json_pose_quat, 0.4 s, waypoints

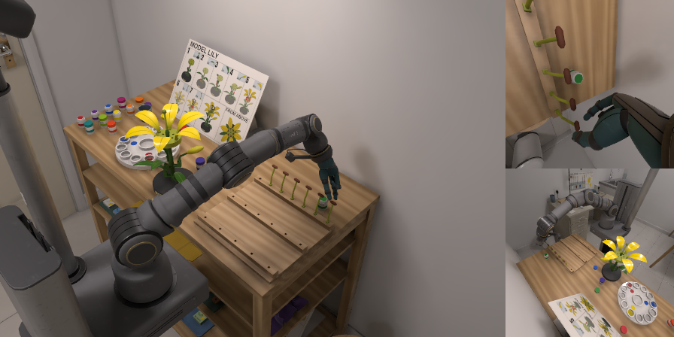R 607 -141 114, -41 -65 -64, 83 2 -55, 9, tips 18 22 105, 18 59 105, 5 28 64. Base. Camera -238 -669 1022, 54 55 -64, 71 -70 0
{"arm": {"position": [0.607, -0.141, 0.114], "rotation": [0.045, 0.560, 0.712, -0.422], "gripper": 0.009, "thumb": [0.018, 0.022, 0.105], "index": [0.018, 0.059, 0.105], "middle": [0.005, 0.028, 0.064]}, "base": [0.000, 0.000, 0.000]}

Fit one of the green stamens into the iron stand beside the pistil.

{"arm": {"position": [0.601, -0.151, 0.104], "rotation": [0.045, 0.560, 0.713, -0.420], "gripper": 0.008, "middle": [0.005, 0.029, 0.064]}}
